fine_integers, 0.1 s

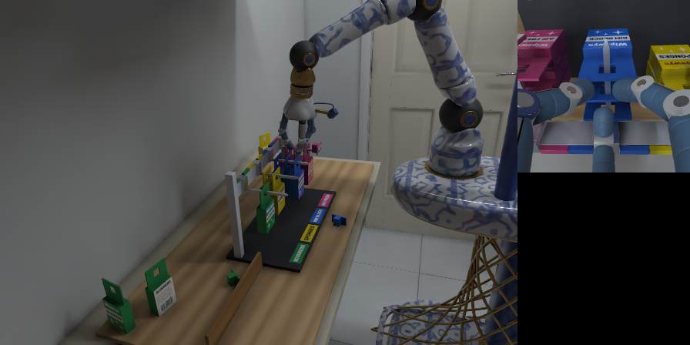R 475 224 239, 12 -4 -99, 53 85 3, 19, tips 0 -18 146, 15 8 146, -15 9 146. Base. Camera 143 1259 673, 37 -83 -42, -93 -37 -7
47526,22376,23912,8389,28987,-36,1879,0,-1752,14631,1504,846,14611,-1510,865,14646,0,0,0

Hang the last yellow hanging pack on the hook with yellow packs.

48642,20545,26688,10778,28188,101,2125,0,-1866,14631,1625,933,14618,-1635,909,14651,2,-16,0
